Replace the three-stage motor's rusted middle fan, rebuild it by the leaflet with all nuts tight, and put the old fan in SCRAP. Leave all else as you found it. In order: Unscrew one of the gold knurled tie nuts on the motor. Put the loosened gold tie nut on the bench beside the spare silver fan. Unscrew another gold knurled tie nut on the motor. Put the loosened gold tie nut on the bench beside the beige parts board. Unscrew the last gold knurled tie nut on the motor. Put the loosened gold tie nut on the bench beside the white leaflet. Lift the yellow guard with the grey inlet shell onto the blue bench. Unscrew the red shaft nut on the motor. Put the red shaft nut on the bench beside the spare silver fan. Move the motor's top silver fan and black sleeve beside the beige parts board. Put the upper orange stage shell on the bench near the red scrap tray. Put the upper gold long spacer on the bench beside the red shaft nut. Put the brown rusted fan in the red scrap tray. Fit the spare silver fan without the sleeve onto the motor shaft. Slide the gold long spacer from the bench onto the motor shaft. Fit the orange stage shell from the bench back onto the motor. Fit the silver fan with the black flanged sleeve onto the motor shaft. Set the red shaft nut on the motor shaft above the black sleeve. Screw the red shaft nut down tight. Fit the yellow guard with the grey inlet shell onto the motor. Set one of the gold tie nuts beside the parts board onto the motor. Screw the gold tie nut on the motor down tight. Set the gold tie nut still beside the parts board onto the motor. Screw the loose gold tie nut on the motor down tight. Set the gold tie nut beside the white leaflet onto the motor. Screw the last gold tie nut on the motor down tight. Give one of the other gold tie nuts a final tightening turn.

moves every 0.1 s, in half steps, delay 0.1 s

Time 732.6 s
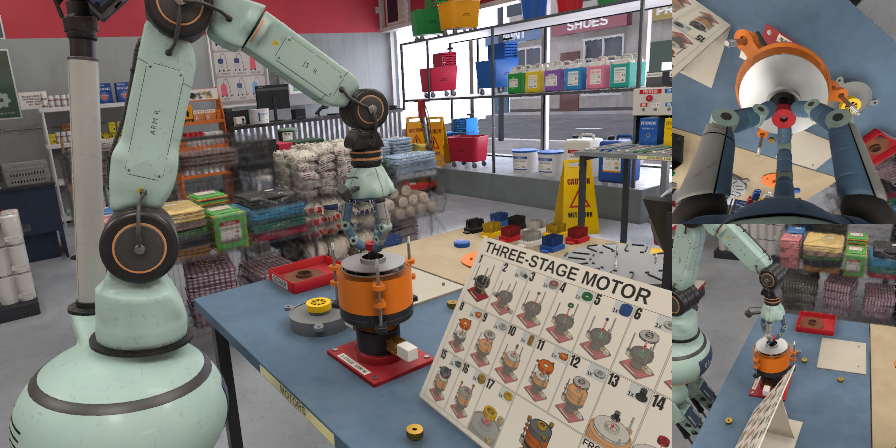C514 R513569501500600500471500596021t500482646i516509646m484510646e442461477

R502498499500620500500
R502498499498616501500
R502500499498618501500m517487490
R502500499500620500500
R502498499500618500500
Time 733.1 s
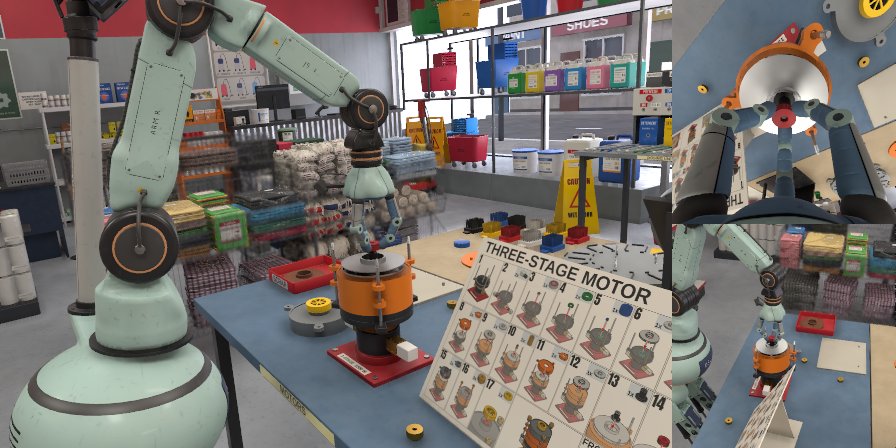C514 R513569501500600500566501575021t500482646i516509646m484510646e443461477

R502498499500618500500
R502500499500620500500
R500500497500618500500
R499498498500616500500
R499498498500618500500
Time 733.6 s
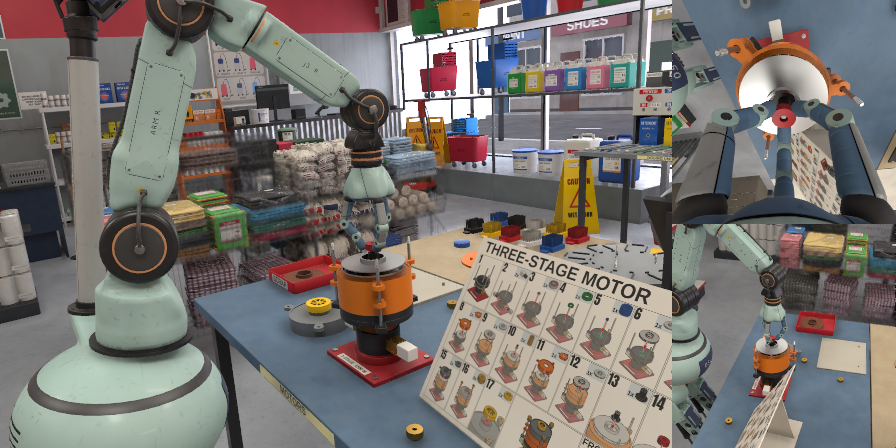C514 R513569501500600500597500474021t500481646i516509646m484510646e443461477

R499500498498618501500
R499500498498620501500
R499498498500620500500
R499498498500618500500
R499500498498618501500i479490488
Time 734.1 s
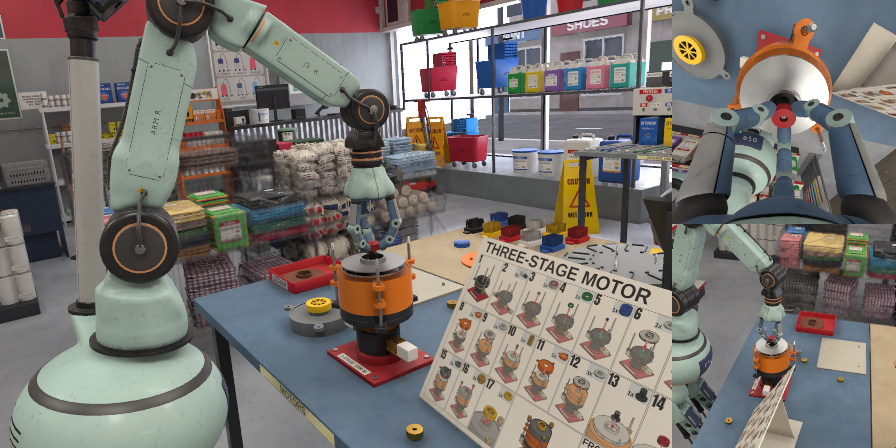C514 R513569501500600500519500402021t500481646i516509646m484510646e443461477

R499500498498616501500t500512495i484493492m513490493
R500498500500598500500t500504499i494497498m505497498
R500498500500570500500t500499500i501500500m499501500
R500500500500512500500t500497500i503501500m498502500
R500500500500456500500t500495499i504503499m496502499
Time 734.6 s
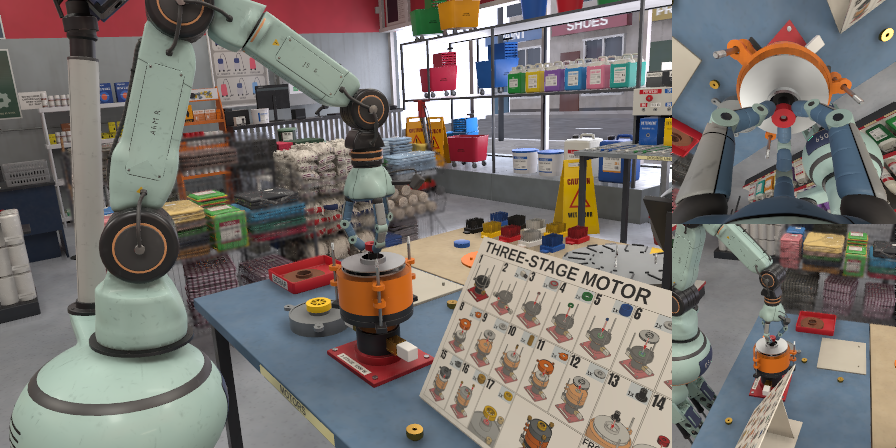C514 R513569501500600500432500427024t500480647i517509647m483511646e443461477

R500500500500414500500
R500500500500392500500i503502500m498501500
R500500500500382500500t500499500
R500500500500382500500m499500501
R500500500502380499500i501501500
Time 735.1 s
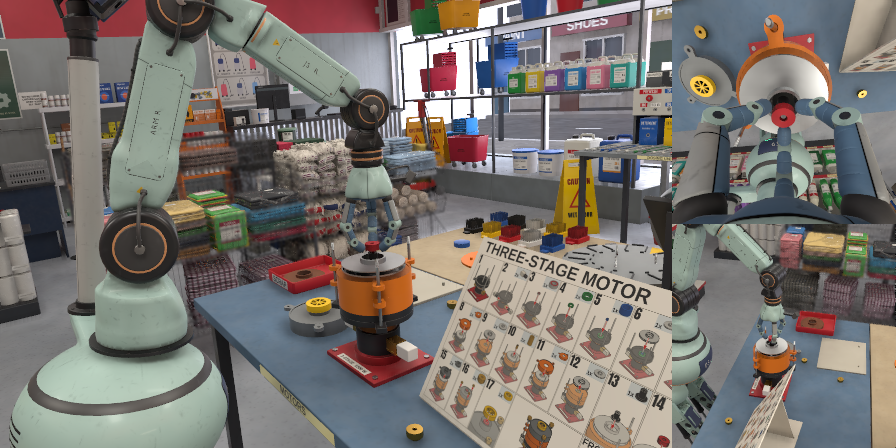C514 R513569501500600500502500400033t500475646i521512646m479513646e443461477

R500500500502382499500
R500500500500382500500
R500500500500382500500
R500500500500382500500
R500500500500380500500
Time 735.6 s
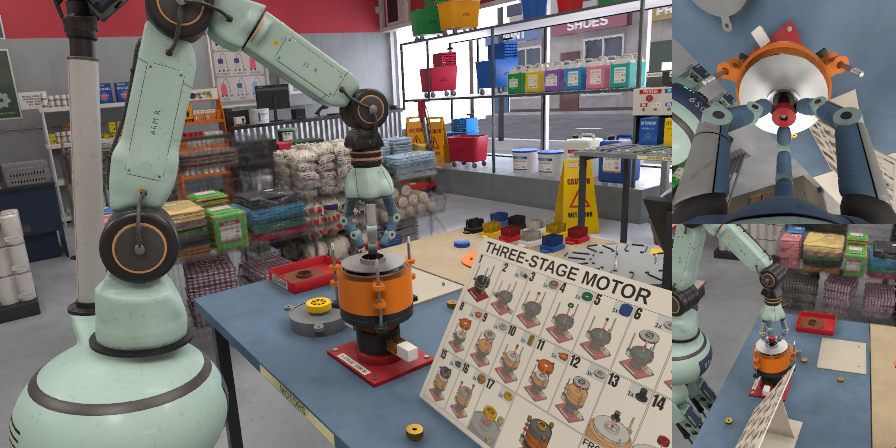C514 R513569501500600500591500458034t500475646i522513646m478513647e443461477

R500500500500382500500
R500500500500382500500
R500500500500382500500
R500500500500380500500
R500500500500384500500
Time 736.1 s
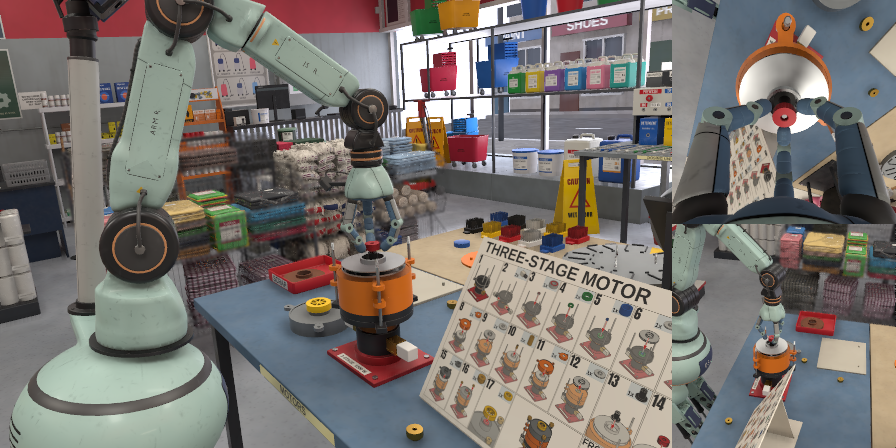C514 R513569501500600500569500572034t500475646i522513646m478512647e443461477

R500500500500384500500
R500500500500380500500
R500500500500382500500
R500500500500382500500
R500500500500382500500
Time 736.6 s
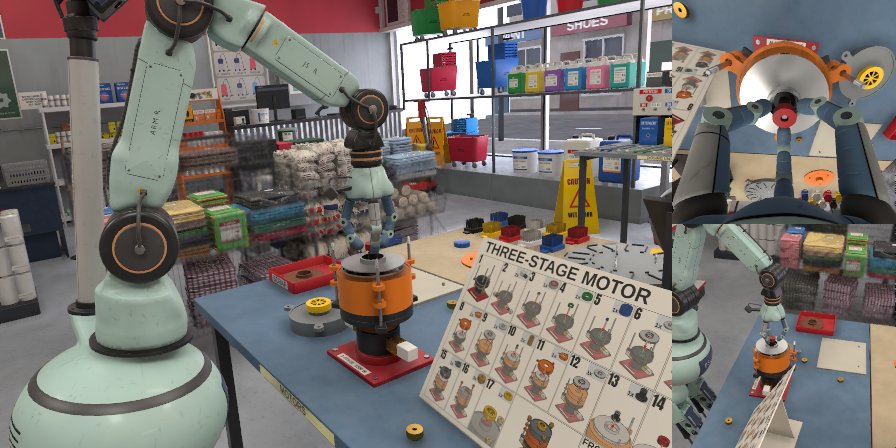C514 R513569501500600500477500597034t500475646i522513646m478512647e443461477

R500500500500382500500
R500500500500382500500t500504500i496498500m504498500
R500500500500402500500
R500500500500426500500i496498500m504497500
R500500500500456500500t500504500i496498500m504497500
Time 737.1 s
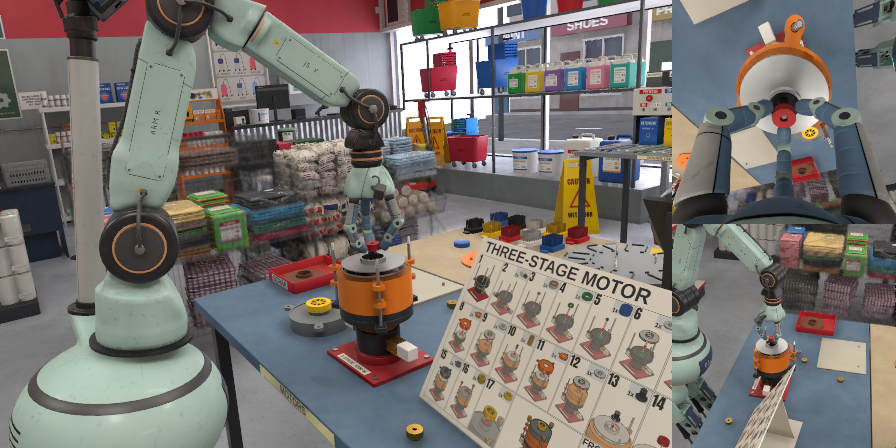C514 R513569501500600500404500528029t500478646i520512646m481511647e443461477

Ri496498500m501500500
Rt500499500i499499500
Rt500504498i493495497m509496496
R500500500500506500500t500509496i487492493m516492492
R500500500500530500500t500511495i486492492m516491491
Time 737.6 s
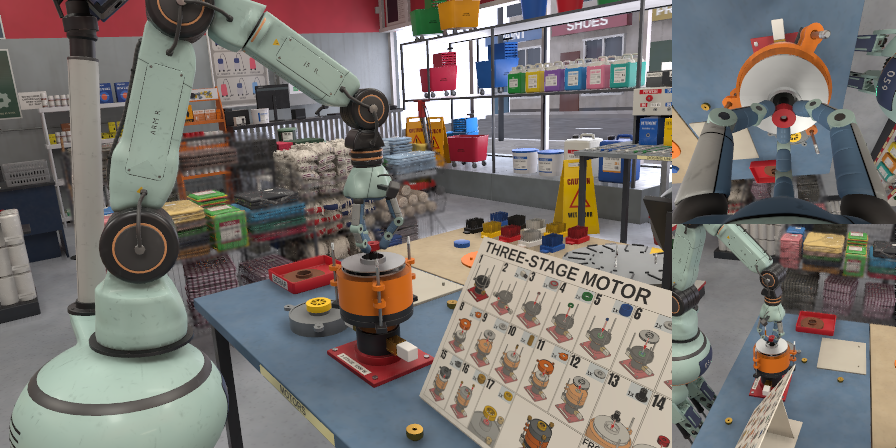C514 R513569501500600500400500509024t500480646i517510647m482510647e443461477

R500500500500560500500m515492492
R500500500500588500500m514491493
R500500500500608500500
R500500500500616500500t500511496i484493492m515489492
R500500500500618500500t500512494i482492490m517488490
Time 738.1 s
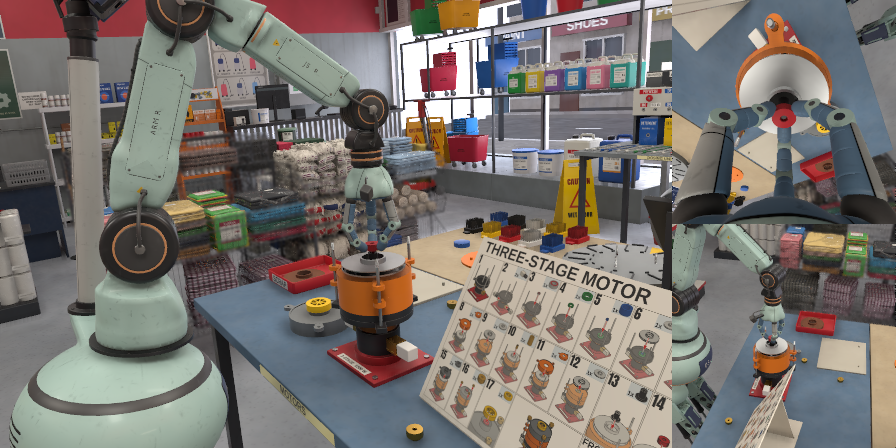C514 R513569501500600500425500566022t500481645i517509646m484510646e443461477

R500500500500618500500t500514494i480491489m519487489
R500500500498620501500t500514493
R500500500498618501500
R502500499500620500500
R500500500500618500500
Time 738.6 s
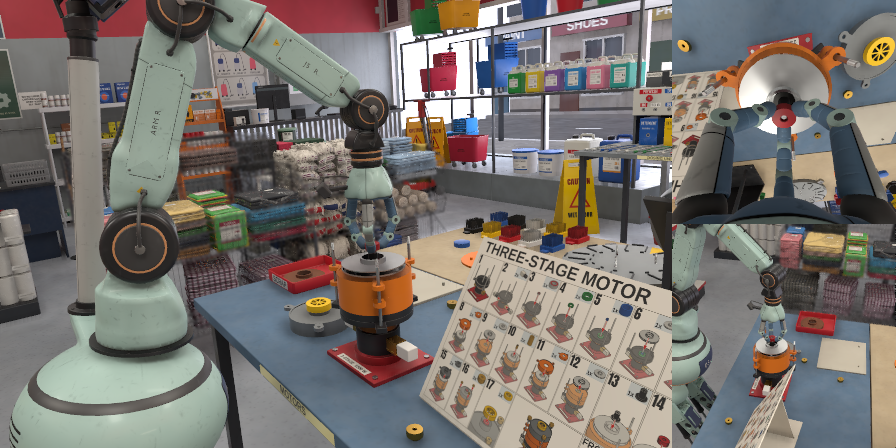C514 R513569501500600500526500596021t500481646i516509646m484509646e443461477

R500500500500620500500
R500500500500620500500
R499500498500620500500
R500500500500618500500
R500500500500618500500m518486489
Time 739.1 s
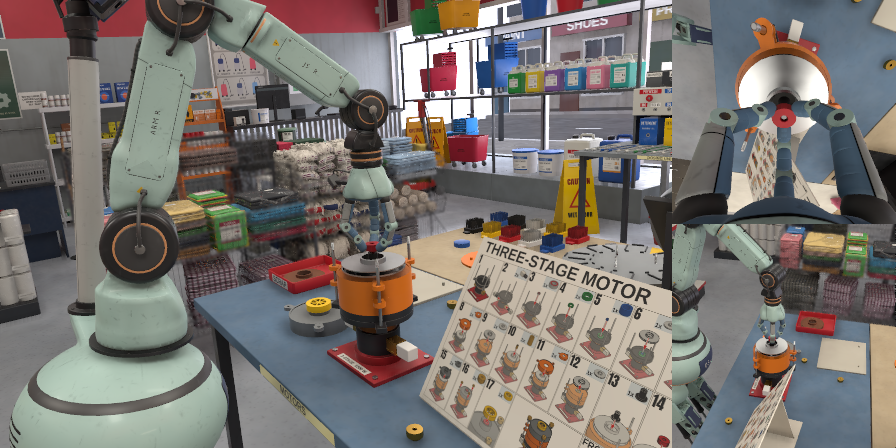C514 R513570501500600500600500507021t500481645i516509646m484509646e443461477

R500500500500618500500
R500500500500618500500
R499500498500618500500
R499500498500620500500
R500500500500620500500
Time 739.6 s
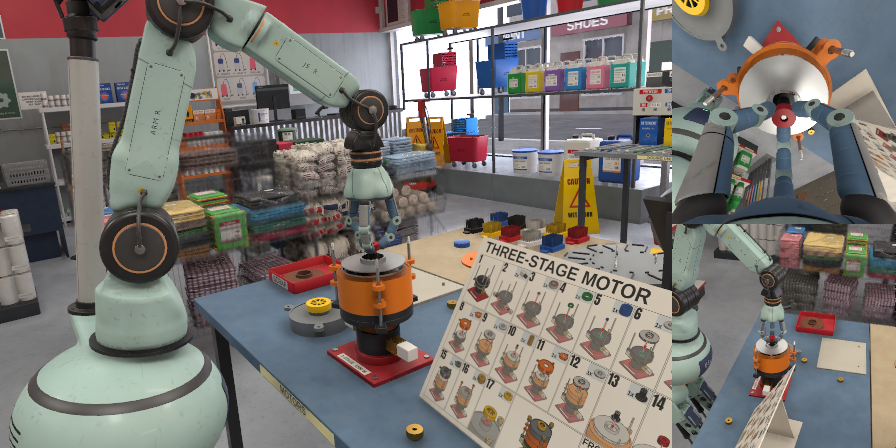C514 R513570501500600500560500420021t500481646i516509646m484509646e443461477

R500498500500618500500
R500498500500618500500
R500500500500616500500t500511495i485494492m514490492
R500500500500600500500t500504499i495498498m505496498
R500500500500570500500t500499500i501500500m499500500
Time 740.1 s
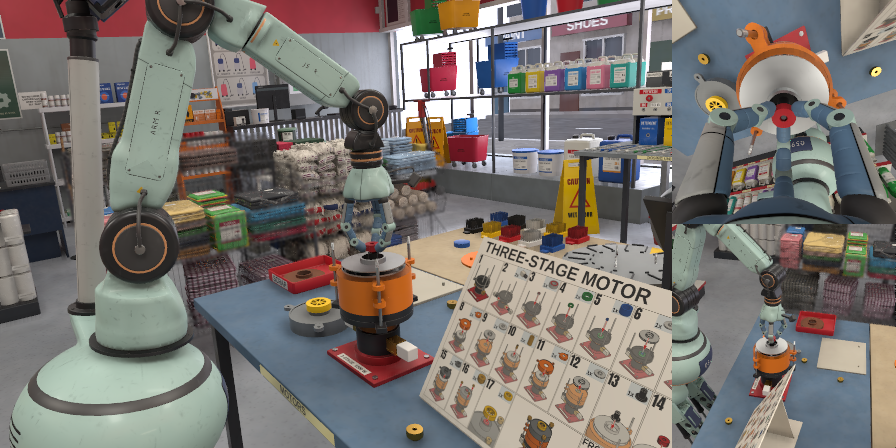C514 R513570501500600500446500416022t500481646i516509646m483509646e443461477

R500500500500512500500t500497500i503501500m497501500
R500500500500454500500t500496500i503502500m497502500
R500500500500414500500
R500500500500392500500
R500500500500382500500i502501500m498501500
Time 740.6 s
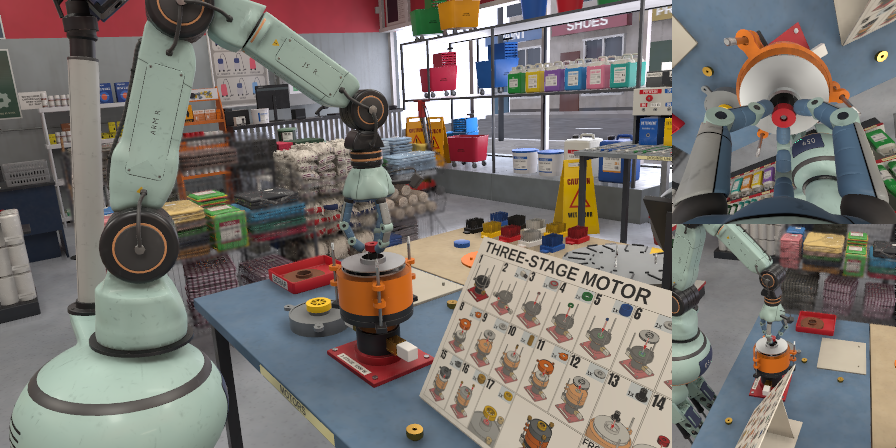C514 R513570501500600500469500405030t500477646i520511646m480511647e443461477

R500500500500380500500t500499500i502501500m498501500
R500500500500384500500
R500500500500382500500
R500500500500382500500t500499501
R500500500500382500500
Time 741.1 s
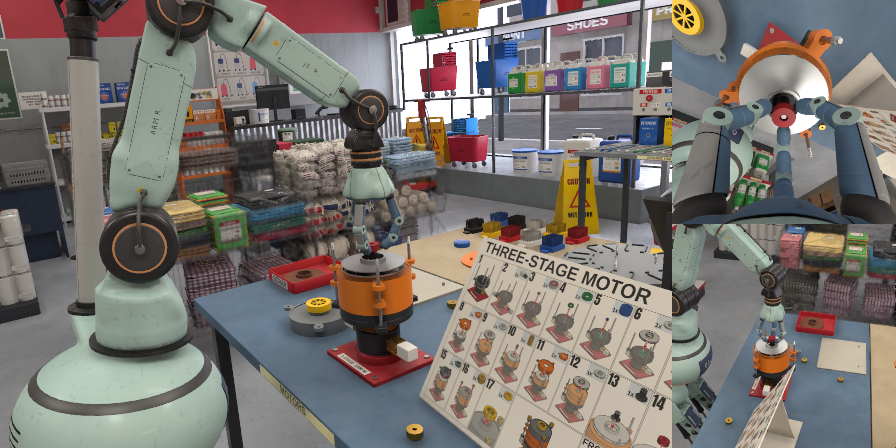C514 R513570501500600500564500423034t500476646i522512646m478512647e443461477

R500500500501382502500t500499500i500501500
R500500500501380502500
R500500500500380500500
R500500500502380499500
R500500500500380500500
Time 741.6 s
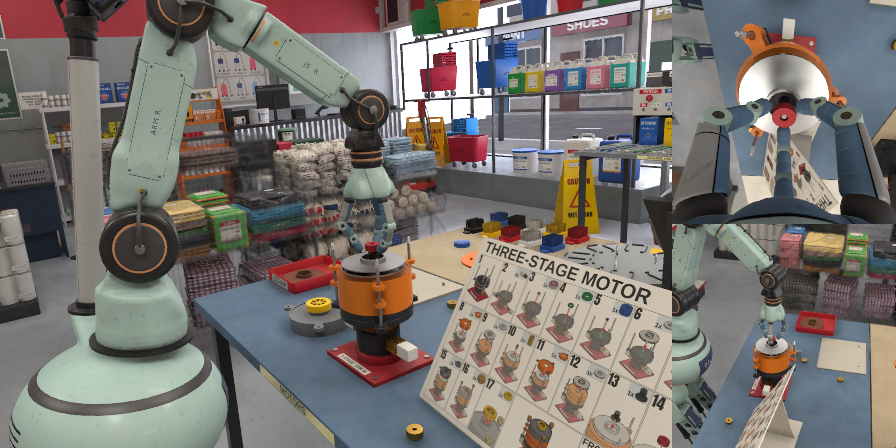C514 R513570501500600500597500523035t500474646i522513646m478512647e443461477

R500500500500382500500
R500500500500384500500
R500500500500382500500
R500500500500380500500
R500500500500382500500
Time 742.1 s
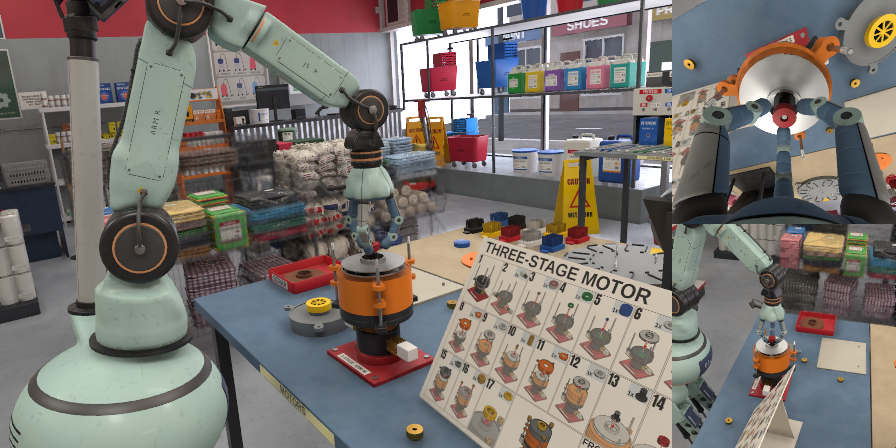C514 R513569501500600500521500598035t500474646i522513646m478512647e443461477

R500500500500382500500
R500500500500380500500
R500500500500382500500
R500500500502386499500t500504500i496498500m505498499
R500500500502402499500
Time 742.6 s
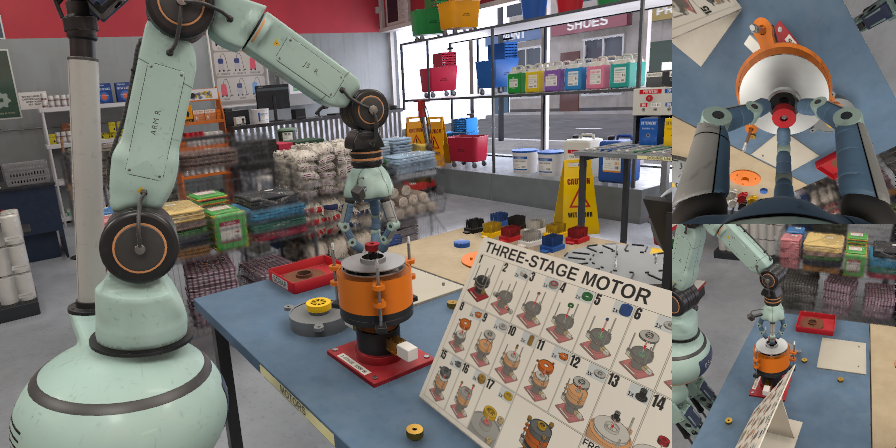C514 R513569501500600500421500561035t500474646i522513646m478512647e443461477

R500500500500424500500t500504500i496498500m505498500
R500500500500458500500t500504500i496497500m504498500
R500500500500486500500t500504500i496497500m499500500
Rt500500501i500499500m501499500
Rt500505497i493495496m509495496
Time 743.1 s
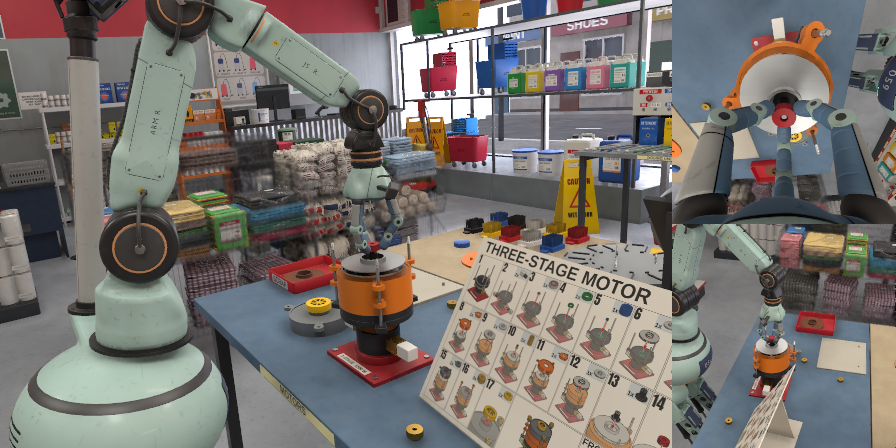C514 R513569501500600500400500508025t500479647i518511647m482510647e443461477

R500500500500506500500t500509496i489493494m514493494
R500500500500530500500t500508496i490494495m512494494
R500500500500560500500t500509496i489493494m513493493
R502500499500588500500t500510495i486493493m514491492
R500500497500608500500i485494493
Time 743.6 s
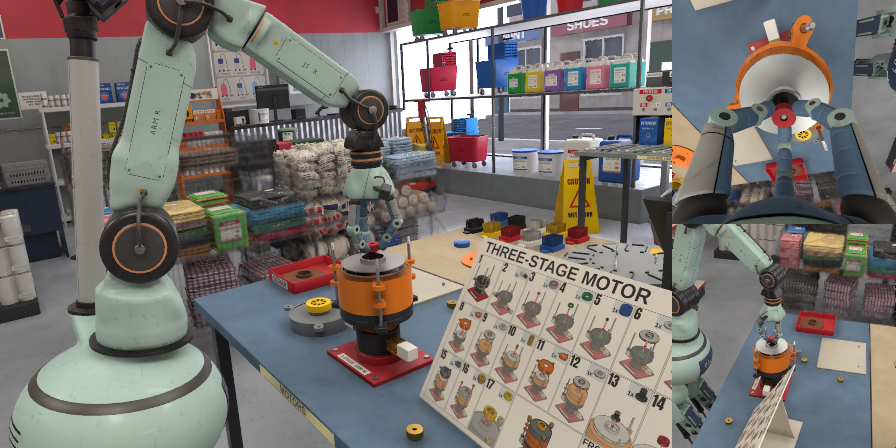C514 R513570501500600500408500539022t500481646i517509646m484510646e443461477

R499500498498616501500t500511495i483493492m515489492
R500500500498620501500t500513494i481492490m517488490
R500500500500618500500t500514494i480491489m519487489
R499498498500618500500
R499500498500618500500m518487489
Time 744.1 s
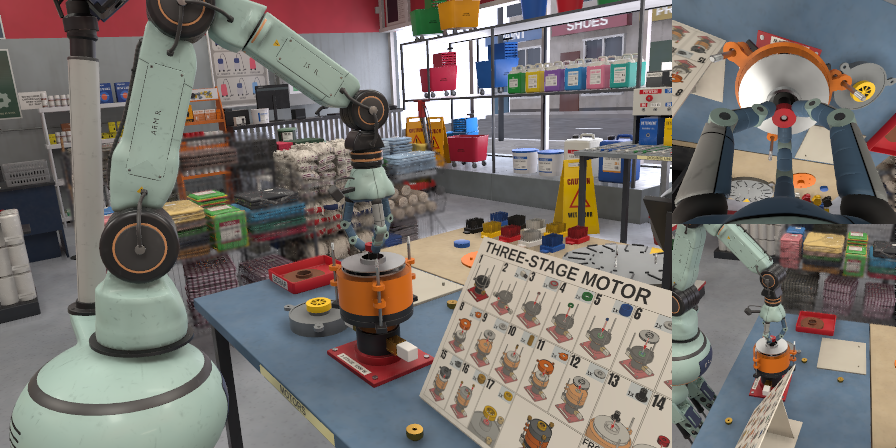C514 R513570501500600500482500598022t500481646i517509646m484510646e443461477

R500500500500618500500
R500498500500618500500
R500500500500618500500
R500500500500620500500
R500500500500618500500
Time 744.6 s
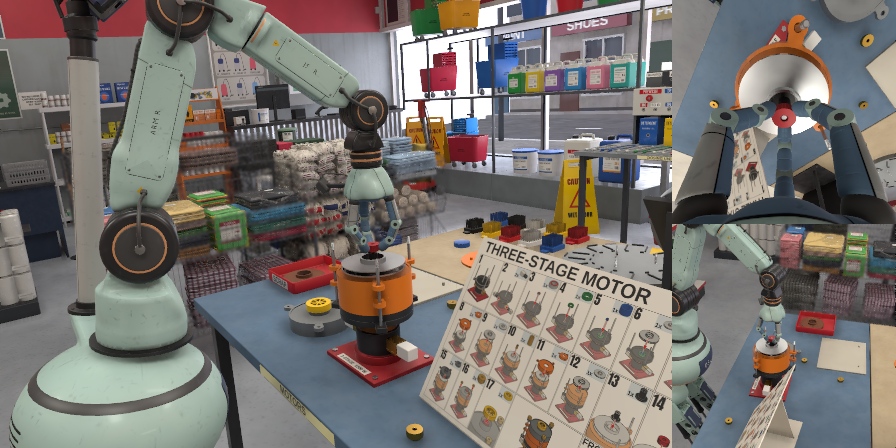C514 R513570501500600500587500550022t500481646i517509646m484510646e443461477

R500500500501620502500
R500500500501618502500t500514493i480492489
R500500500500618500500
R500500500498620501500
R500500500500620500500
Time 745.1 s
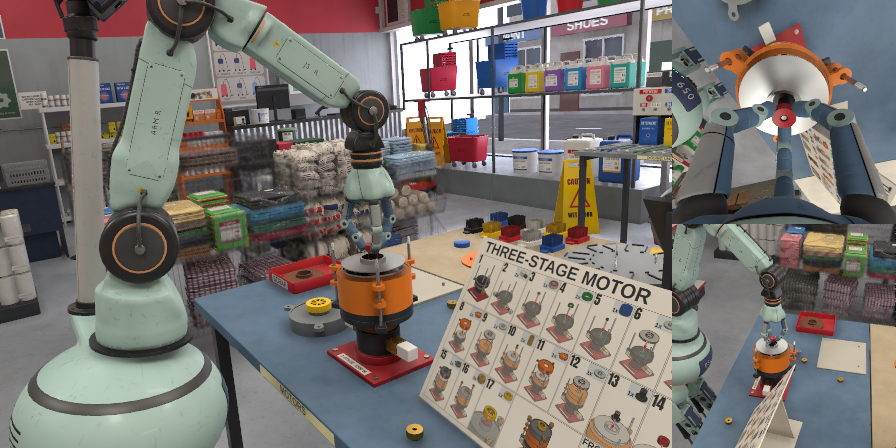C514 R513570501500600500583500444022t500481646i516509646m484510646e443461477

R502500499500618500500
R499498498500618500500
R500500500498620501500
R500500500498618501500
R500498500499614498500t500511495i485494492m514490492
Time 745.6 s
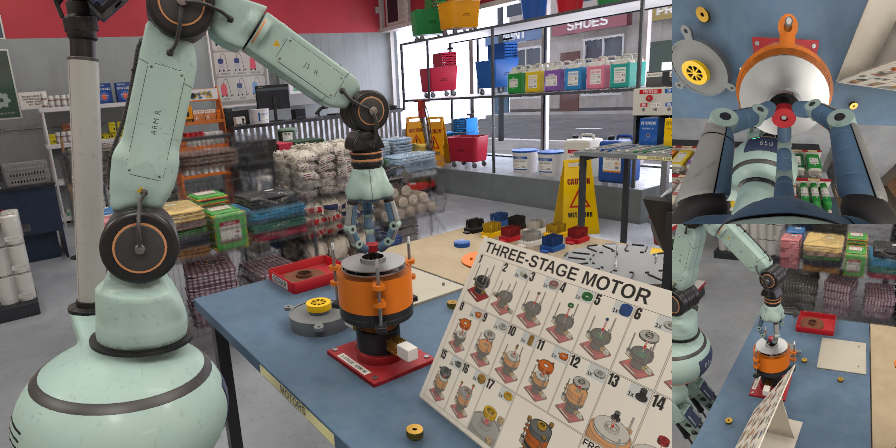C514 R513570501499600500496500400022t500481646i516510646m484510646e443461477

R499500498499600498500t500504499i495498498m505496498
R499500498500570500500t500499500i501500500m499500500
R500500500500512500500t500497500i503502500m497502500
R500500500500456500500t500496500i503502500m496502500
R500500500500416500500
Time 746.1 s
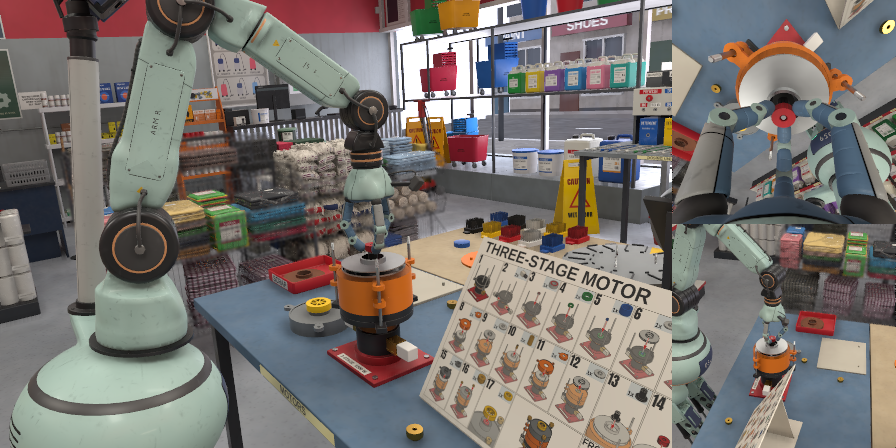C514 R513570501500600500438500422027t500478646i518511646m482511647e443461477

R500500500500398500500t500498500
R500500500500390500500i502501500m498501500
R500500500500388500500t500499500
R500500500500390500500
R500500500501390502500t500499500
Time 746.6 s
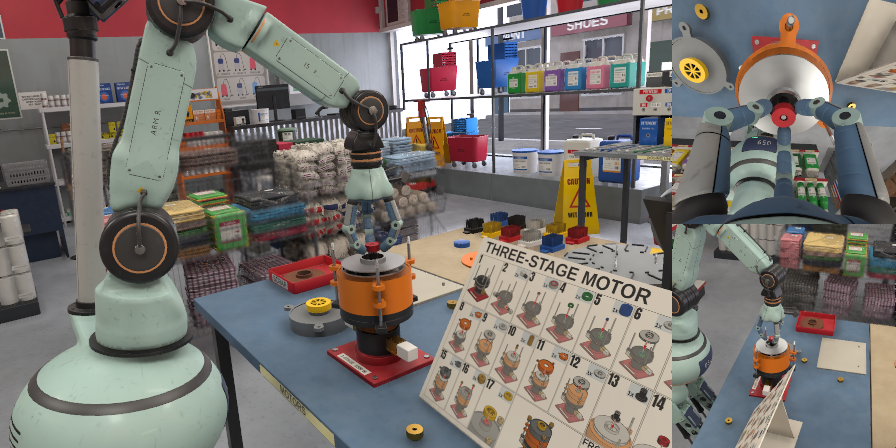C514 R513570501500600500520500402033t500476646i521512646m479513647e443461477

R500500500501390502500i501500501
R500502500502390499500
R500502500502390499500
R500500500500388500500
R502500499500390500500
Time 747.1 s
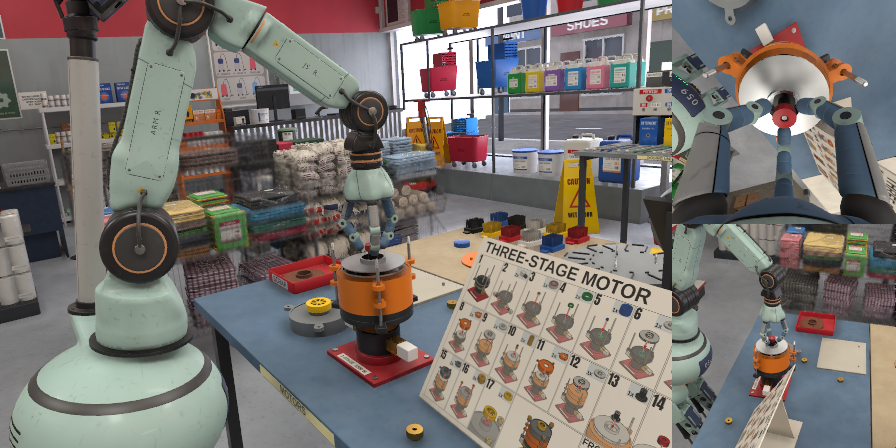C514 R513570501500600500595500468035t500475646i522512647m478513647e443461477

R500500500500388500500
R500500500500390500500
R500500500500388500500
R500500500500390500500
R500500500500388500500
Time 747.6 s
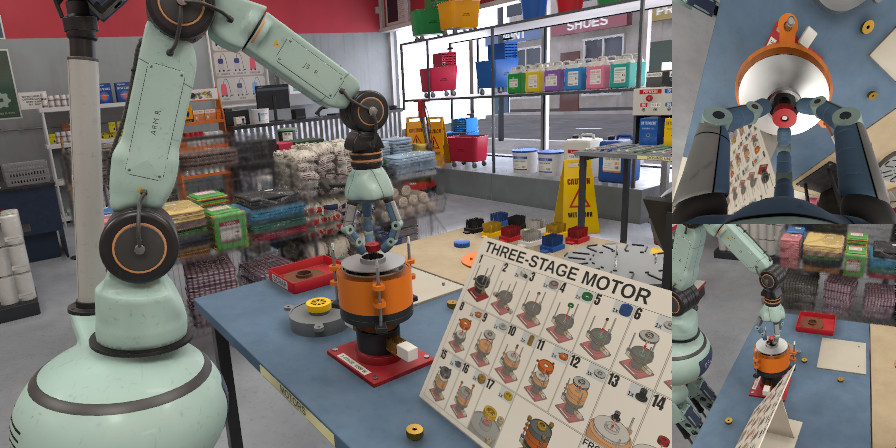C514 R513570501500600500576500565035t500475646i522512647m478513647e443461477

R500500500500390500500
R500500500500390500500
R500500500500390500500
R500502500500390500500
R500502500500390500500
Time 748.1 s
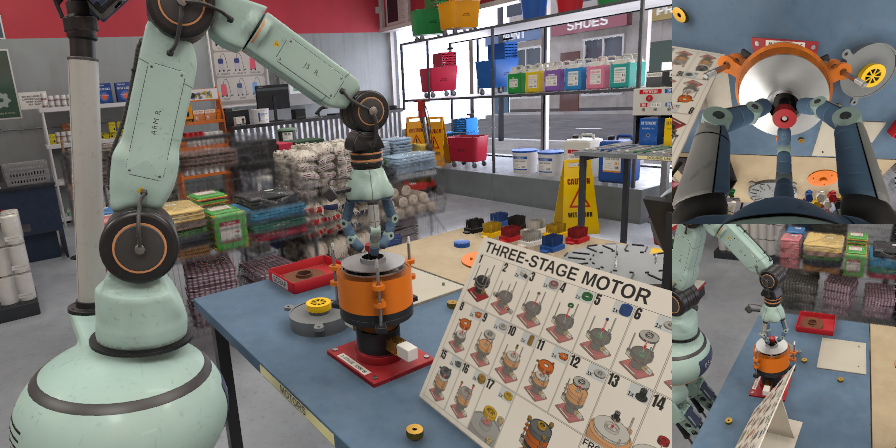C514 R513570501500600500481500598035t500475646i522512647m478513647e443461477

R500500500500392500500t500505500i495497500m504497500
R500500500500406500500
R500500500502426499500i495497500m504497500
R500500500502458499500t500505500i494497499m505498500
R500500500500484500500t500505500i498500499m500501500
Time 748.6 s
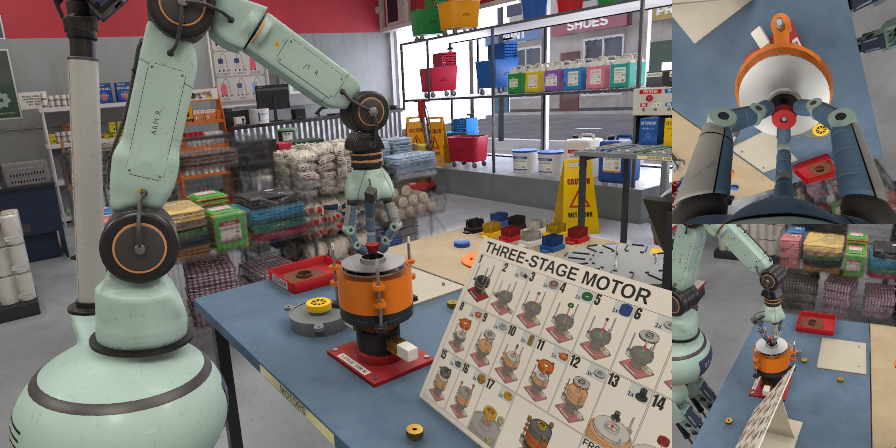C514 R513570501500600500409500542026t500479647i518510647m481510647e443461477

Rt500502499i496498498m504498498
Rt500508496i488493494m512493494
R500500500500506500500t500514493i480488489m520488489
R500500500500530500500t500521488i472483481m528484481
R500498500500560500500t500522488i472484480m528484481
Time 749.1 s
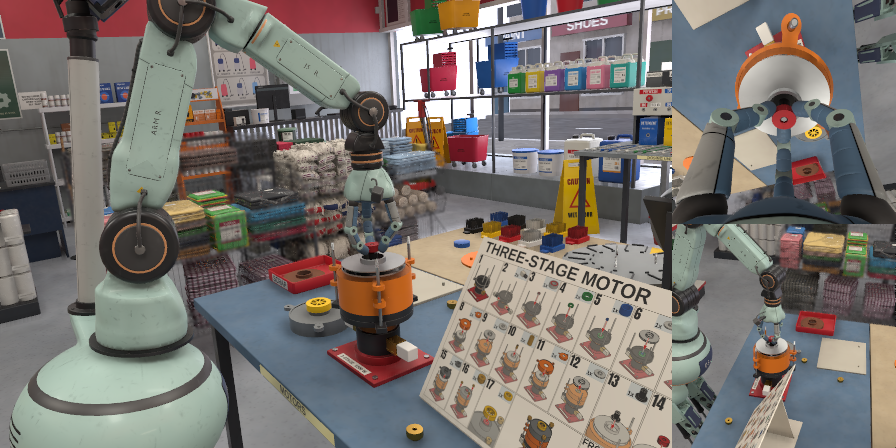C514 R513570501500600500410500543022t500481646i516509646m483510646e443461477

R500498500500584500500
R500498500500600500500i472484480
R500498500500606500500
R500498500500604500500
R500498500500606500500
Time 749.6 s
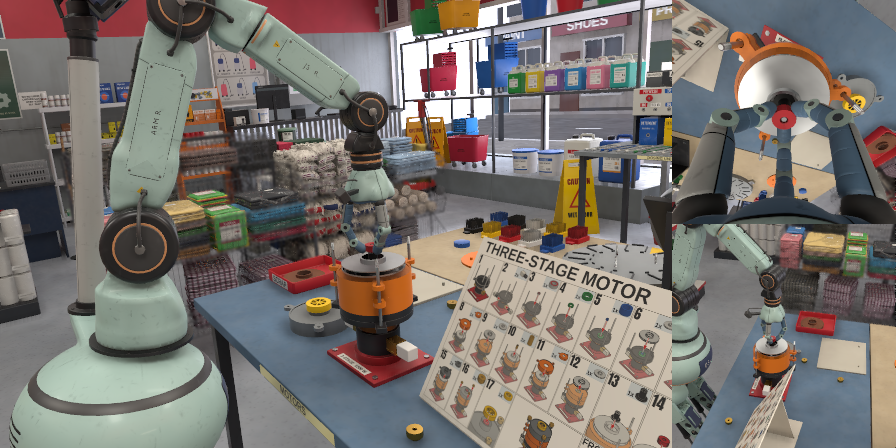C514 R513570501500600500464500593021t500482646i516509646m484510646e443461477

R500498500500606500500
R502498499500606500500
R502498499500608500500
R502498499500608500500
R500498500500608500500
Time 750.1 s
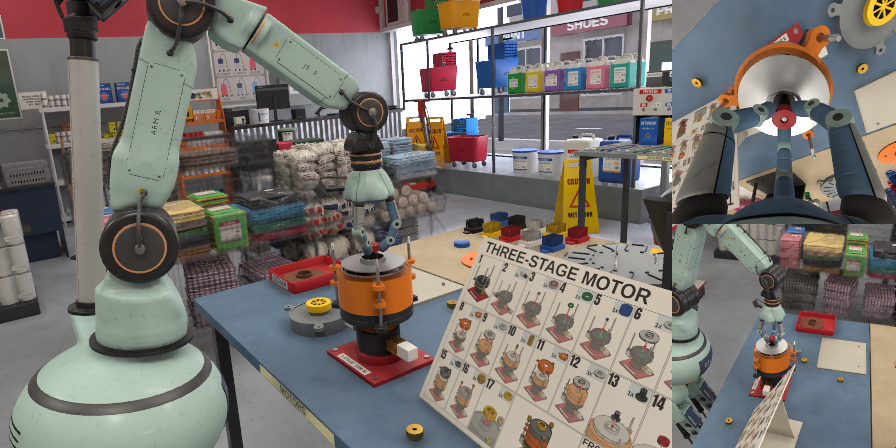C514 R513571501500600500558500581021t500482646i516508646m484510646e443461477

R500498500500606500500
R502498499500606500500
R502498499500606500500
R502498499500604500500i471486480m526483481
R502498499500594500500
